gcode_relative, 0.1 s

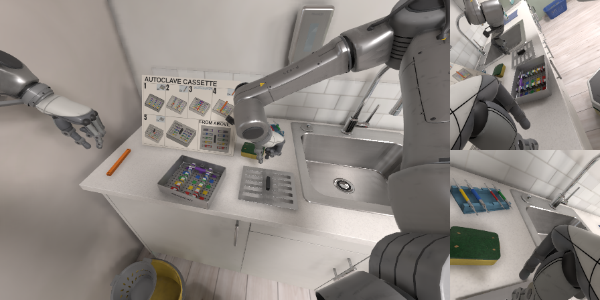R 508 -292 77, 3 -1 -100, 31 -95 2, 5, tips 16 35 135, 17 67 136, 7 47 79, -11 43 71. L 629 232 173, 0 0 -100, 24 97 0, 7, tips 16 -34 134, 17 -67 135, 7 -47 80, -11 -43 71. Base. Head -18 41. Camera 136 -26 491, 72 -23 -65, -30 -95 0

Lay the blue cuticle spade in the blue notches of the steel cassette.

T1 G91 G1 X23.7 Y-17.3 Z-0.1 A2.8 B0.9 C-3.7 S4.9
T2 G91 G1 X0.0 Y0.0 Z0.0 A0.0 B0.0 C0.0 S6.7
